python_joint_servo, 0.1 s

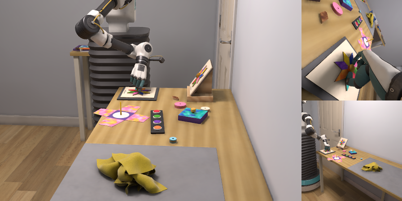R joints -53 54 127 7 -95 118, 115 -471 11, -26 -1 -97, 7 -100 -1, 15, tips 17 25 107, 18 66 108, 7 45 62, -10 43 56, -22 42 51. Torso joints 388. Base. Camera 257 -2175 568, -4 94 -33, 100 4 -1
arm.servo_j([-0.924, 0.946, 2.216, 0.120, -1.653, 2.067])
arm.gripper.move(0.015)
arm.move_thumb(0.017, 0.025, 0.107)
arm.move_index(0.018, 0.066, 0.108)
arm.move_middle(0.007, 0.045, 0.062)
arm.move_ring(-0.010, 0.043, 0.056)
arm.move_little(-0.022, 0.042, 0.051)
torso.move(0.388)
base.move(0.000, 0.000, 0.000)

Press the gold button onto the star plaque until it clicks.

arm.servo_j([-0.953, 1.004, 2.248, 0.154, -1.662, 2.112])
arm.gripper.move(0.038)
arm.move_thumb(0.015, 0.009, 0.116)
arm.move_index(0.015, 0.093, 0.121)
arm.move_middle(0.007, 0.043, 0.069)
arm.move_ring(-0.010, 0.041, 0.062)
arm.move_little(-0.021, 0.040, 0.056)
